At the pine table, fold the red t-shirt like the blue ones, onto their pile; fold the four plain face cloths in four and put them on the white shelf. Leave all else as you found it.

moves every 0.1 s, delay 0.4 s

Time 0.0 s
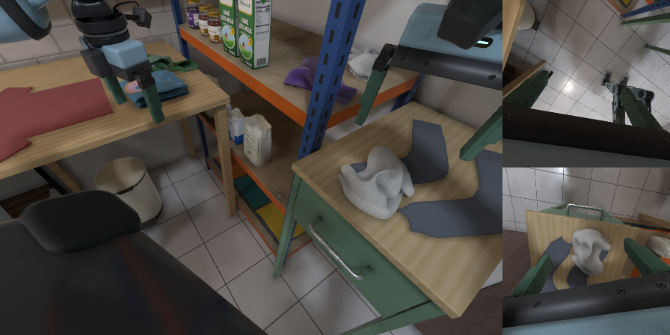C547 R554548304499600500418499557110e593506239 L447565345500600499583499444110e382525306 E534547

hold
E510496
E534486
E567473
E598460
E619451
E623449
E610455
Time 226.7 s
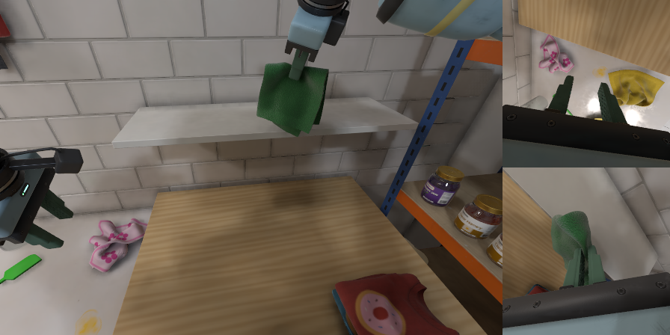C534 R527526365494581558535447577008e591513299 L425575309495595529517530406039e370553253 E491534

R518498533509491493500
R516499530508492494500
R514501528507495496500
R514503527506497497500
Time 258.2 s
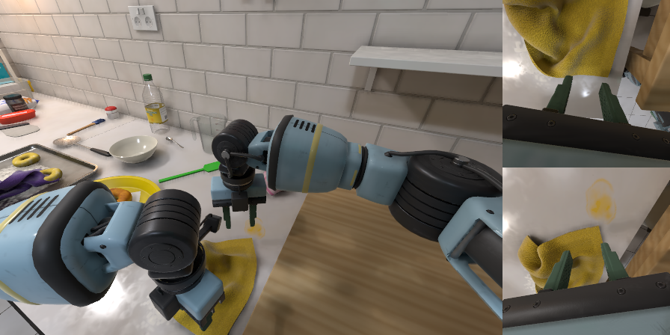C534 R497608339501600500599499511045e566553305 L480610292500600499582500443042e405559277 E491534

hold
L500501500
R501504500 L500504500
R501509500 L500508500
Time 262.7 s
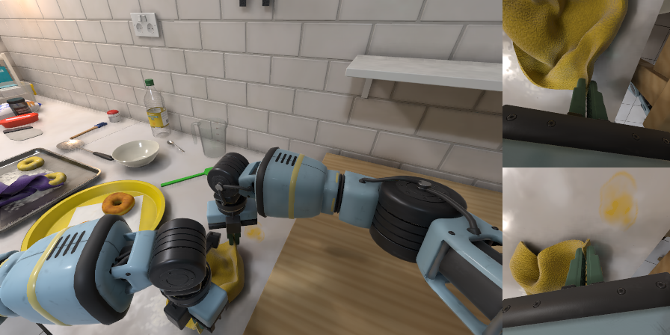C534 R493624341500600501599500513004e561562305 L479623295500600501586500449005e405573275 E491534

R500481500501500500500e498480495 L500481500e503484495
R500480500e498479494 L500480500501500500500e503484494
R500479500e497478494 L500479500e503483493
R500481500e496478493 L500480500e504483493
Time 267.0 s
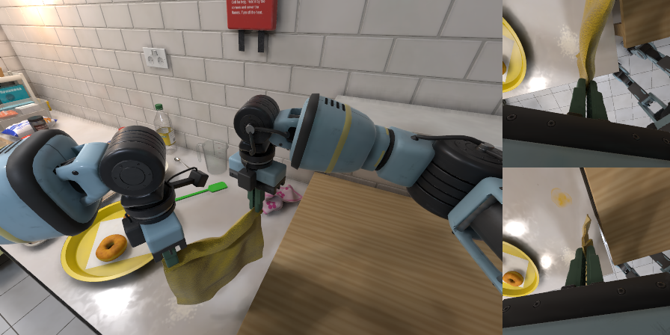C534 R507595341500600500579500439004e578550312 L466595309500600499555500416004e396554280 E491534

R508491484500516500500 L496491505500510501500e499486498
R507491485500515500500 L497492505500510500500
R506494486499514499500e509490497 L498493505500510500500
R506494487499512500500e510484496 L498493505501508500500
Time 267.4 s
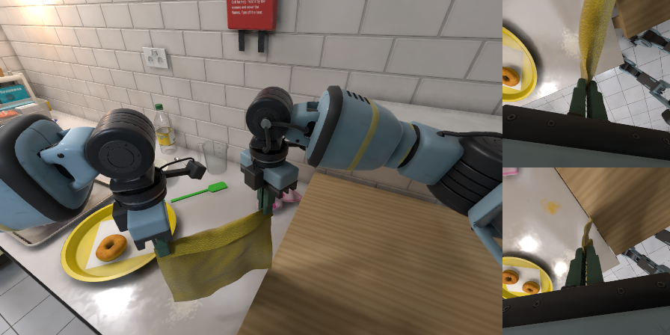C534 R512590334499600500561500421004e584548311 L464589310500600500540500408004e395550279 E491534

R505494488500510500500 L499494504501507500500
R504495490500509500500 L499495503500506500500
R502496493500508500500 L499496503500505500500
R501498495499505500500 L499498502500504500500
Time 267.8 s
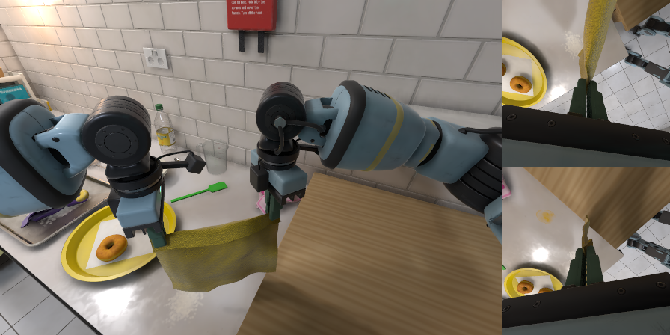C534 R514587329499600500544500410004e588546310 L462587313500600499527500404004e395547279 E491534

R501499497499503500500 L500499501
R501499498500502500500
hold
hold
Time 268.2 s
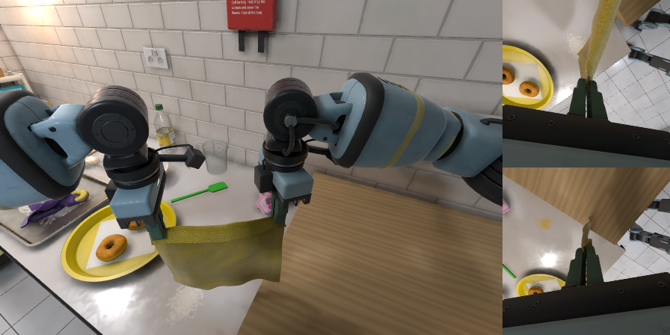C534 R516584324499600500529500404004e591542308 L462584314500600500517500401004e395546279 E491534

hold
hold
hold
B500500498
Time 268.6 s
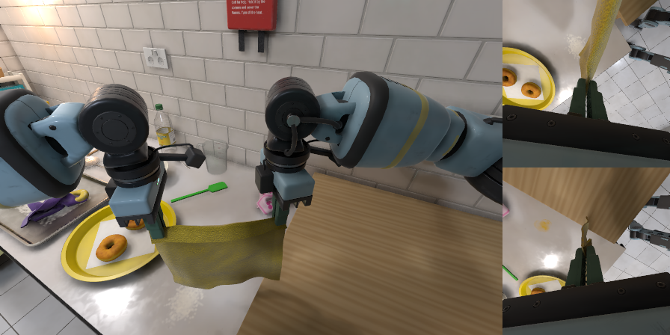C534 R517584323499600499526500404004e592542308 L462583314500600500515500401004e395546279 E491534

B500500490
B499499478
B499499465
B499499453
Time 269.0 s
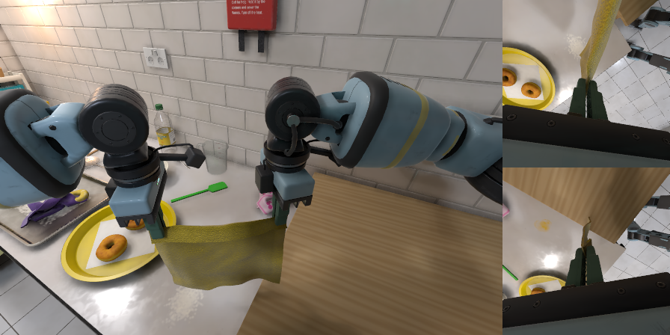C534 R517584323499600499526500404004e592542308 L462584314500600500515500401004e395546279 E491534

B499498442
B498498434
L500500500500501500500 B498498429
B498498426
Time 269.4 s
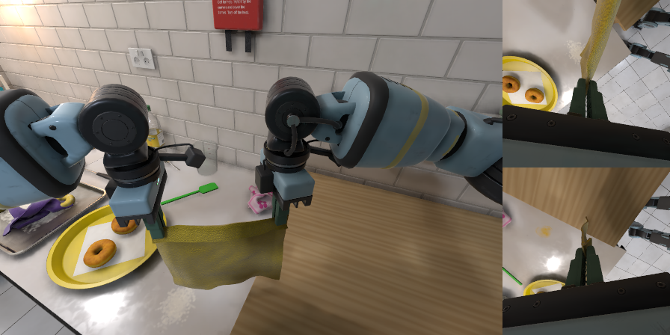C534 R517584323500600499526500404004e592542308 L462584314500600500515500401004e396546279 E491534

R500500500 B498498425
B498498427
B498498430
B498498437
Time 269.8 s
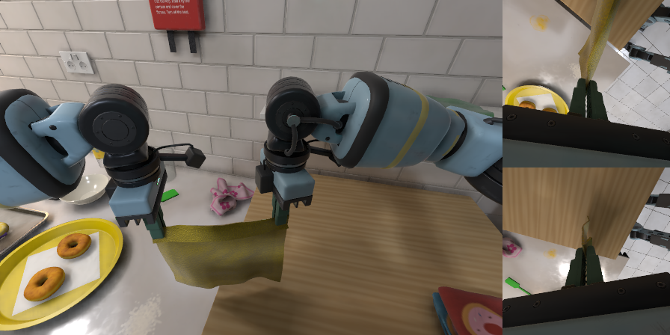C534 R517584323499600499526500404004e592542308 L462584314500600500515500401004e395546279 E491534

B498498446
B499499456
B499499468
B499500481
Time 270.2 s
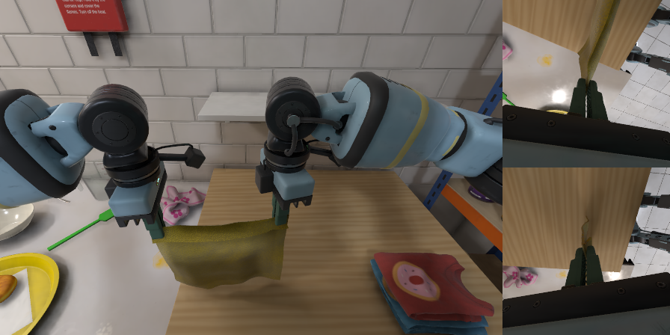C534 R517584323499600499526500404004e592542308 L462584314500600500515500401004e395546279 E491534

B500500493
B502500500
B505499501
B507499500
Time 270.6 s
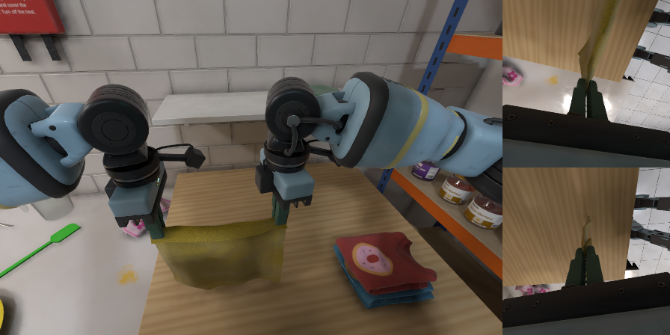C534 R517584323499600499527500404004e591542308 L462584314500600500515500401004e395546279 E491534

B509499499
B509500499
B508500499
B506500499
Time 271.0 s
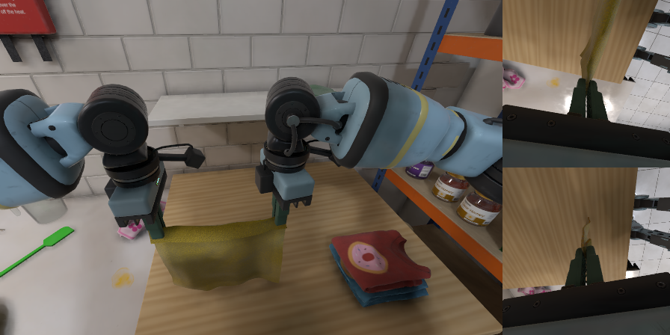C534 R517584323500600500527500404004e592542308 L462583315500600500515500401004e395546280 E491534

hold
L501499500
hold
hold
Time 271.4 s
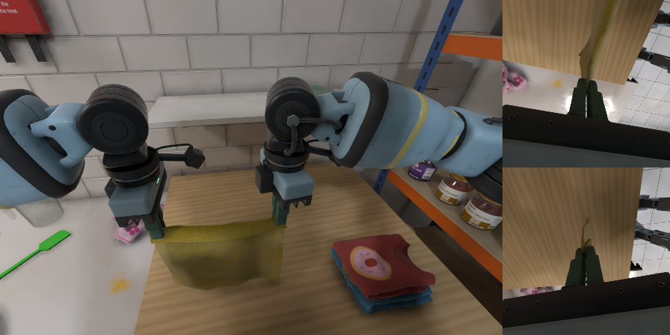C534 R517584323499600499527500404004e592542308 L462584314500600500515500401004e395546279 E491534

hold
hold
hold
hold
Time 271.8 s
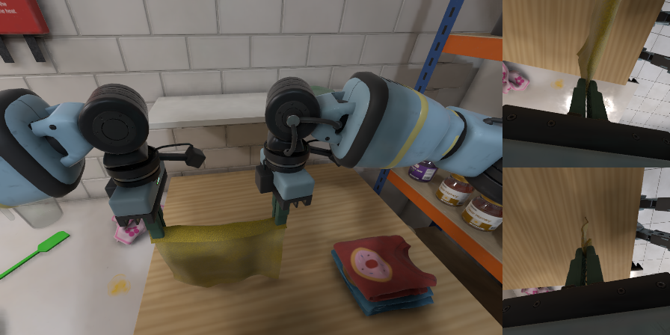C534 R517584323499600499526500404004e592542308 L462583315500600500515500401004e395546279 E491534

hold
hold
hold
hold
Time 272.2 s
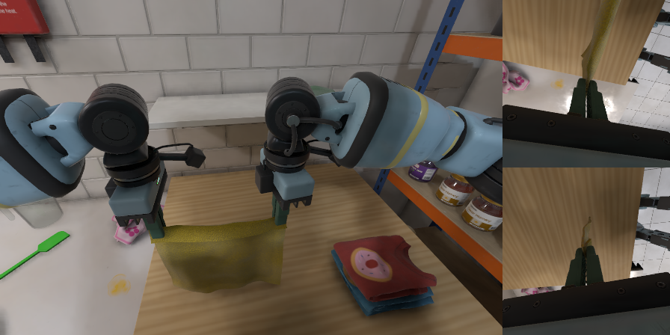C534 R517584323499600499527500404004e592542308 L462583315500600500515500401004e395546279 E491534

hold
hold
hold
hold
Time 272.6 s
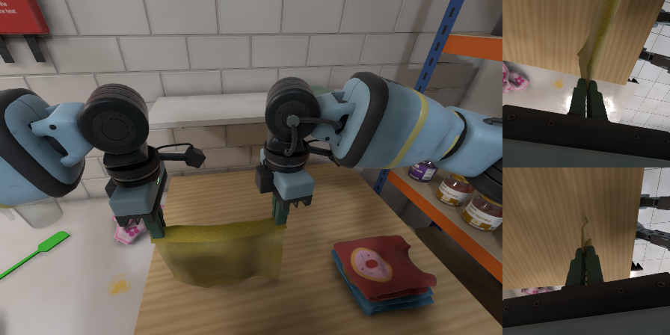C534 R517584323499600499526500404004e592542308 L462583315500600500515500401004e395546279 E491534

hold
hold
hold
hold
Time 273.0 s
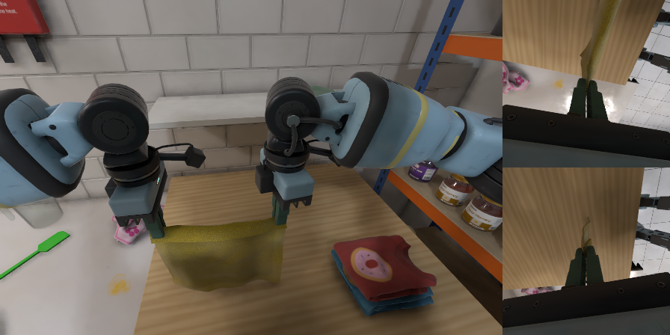C534 R517584323499600499527500404004e592542308 L462583315500600500515500401004e395546279 E491534

hold
hold
hold
hold
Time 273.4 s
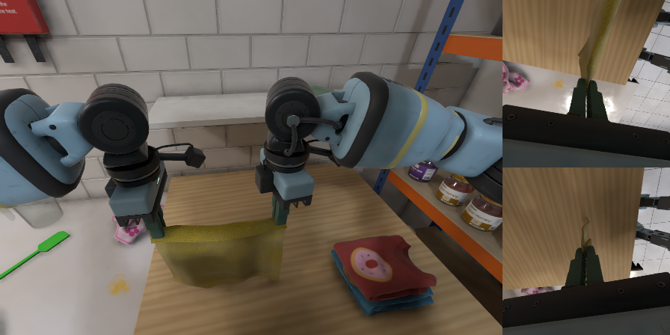C534 R517584323499600499527500404004e592542308 L462583315500600500515500401004e395546279 E491534

hold
hold
hold
hold
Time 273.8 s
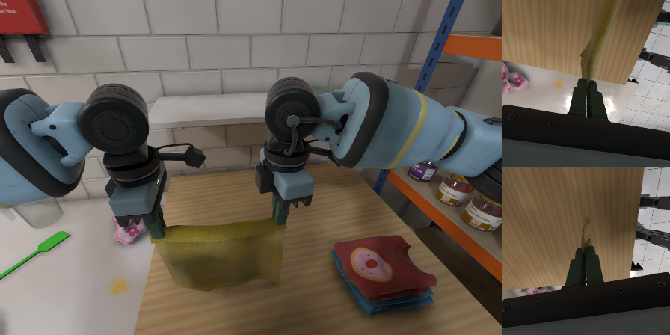C534 R517584323499600499527500404004e592542308 L462583315500600500515500401004e395546279 E491534

hold
hold
hold
B500499500
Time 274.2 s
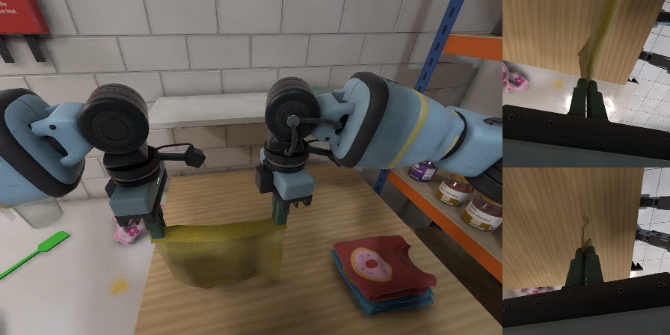C534 R517584323499600499527500404004e592542308 L462583315500600500515500401004e395546279 E491534

B499494500
B498486500
B497479500
B496474500
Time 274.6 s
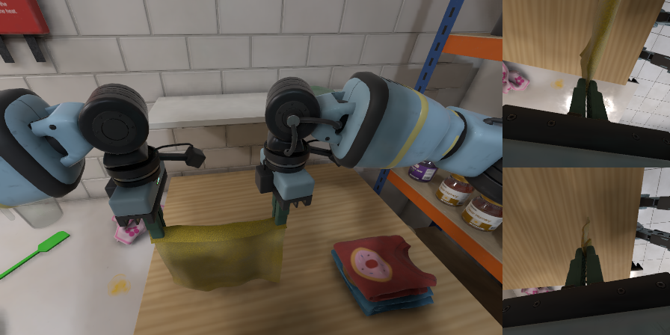C534 R517584323499600499527500404004e592542308 L462583315500600500515500401004e395546279 E491534

B495473501
B496476501
B498484500
B500493500
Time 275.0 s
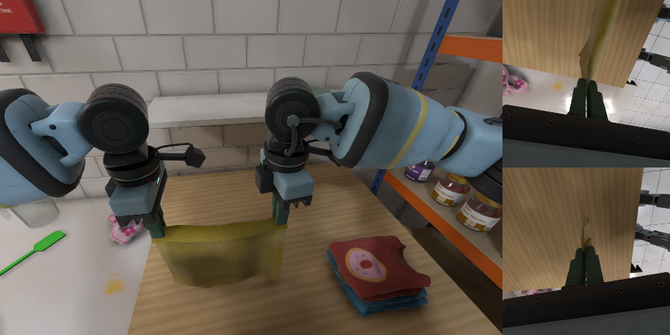C534 R517584323500600499526500404004e592542308 L462583315500600500514500401004e396546279 E491534

B508499500
B523500500
B538499500
B545498500
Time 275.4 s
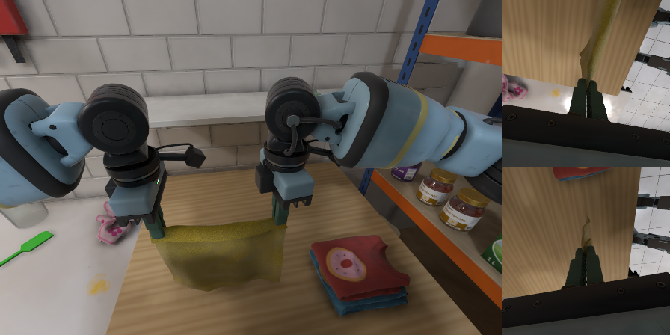C534 R517584323499600500527500404004e591542308 L462583315500600500515500401004e395546280 E491534

B543498500
B532499500
B514500500
hold
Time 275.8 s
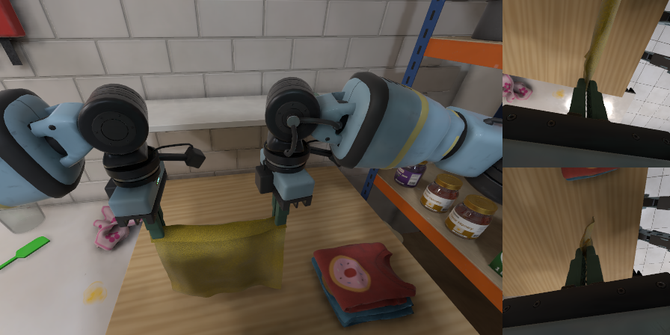C534 R517584323500600500527500404004e592542310 L462583315500600501515501401004e396546281 E491534

hold
hold
hold
hold
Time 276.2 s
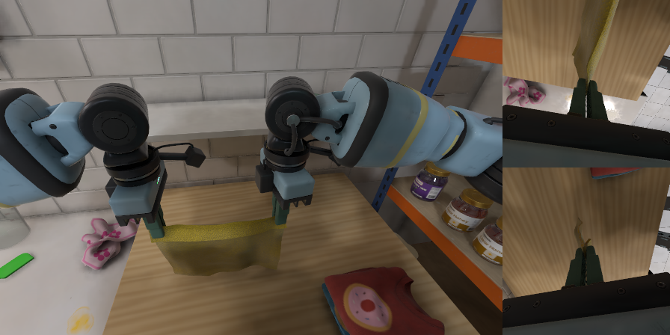C535 R517584322500600499526499404004e592542306 L462584314500600500515499401004e396546278 E491534

hold
hold
hold
hold
